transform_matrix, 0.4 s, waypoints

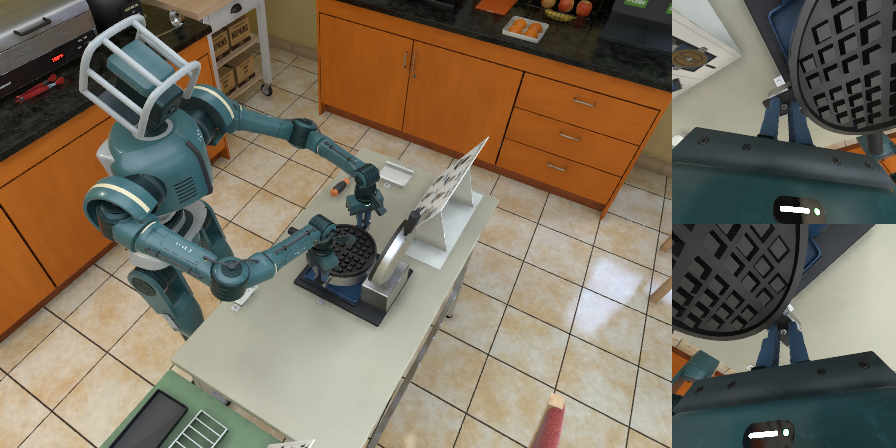R 487 -3 131, 0 1 -100, 73 -68 0, 14. L 544 239 132, -2 1 -100, -80 -60 0, 14. Base. Camera 798 -869 1358, -20 65 -74, 95 31 1
right matrix: 0.679 0.734 0.001 0.487 0.734 -0.679 0.006 -0.003 0.005 -0.003 -1.000 0.131; gripper: 0.014
left matrix: 0.602 -0.798 -0.015 0.544 -0.798 -0.602 0.013 0.239 -0.019 0.004 -1.000 0.132; gripper: 0.014
base: 0.000 0.000 0.000

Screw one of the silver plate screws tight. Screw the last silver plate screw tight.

right matrix: 0.717 0.697 0.002 0.487 0.697 -0.717 0.006 -0.003 0.006 -0.003 -1.000 0.131; gripper: 0.000
left matrix: 0.560 -0.828 -0.011 0.544 -0.828 -0.560 0.012 0.239 -0.016 0.002 -1.000 0.132; gripper: 0.000
